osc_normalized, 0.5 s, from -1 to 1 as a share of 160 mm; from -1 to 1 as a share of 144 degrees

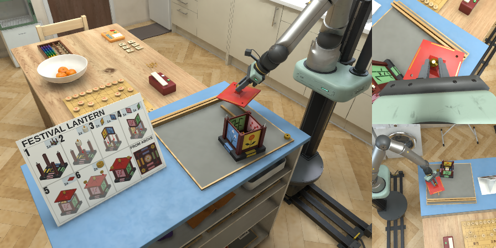R 576 -49 148, 38 -46 -80, -75 -66 3, 21. Base. Camera 1400 706 858, -44 -62 -65, -82 58 1

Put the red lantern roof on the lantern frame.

[0.400, 0.541, 0.367, 0.023, -0.001, 0.255, 0.99, 0.000, 0.000, 0.000]
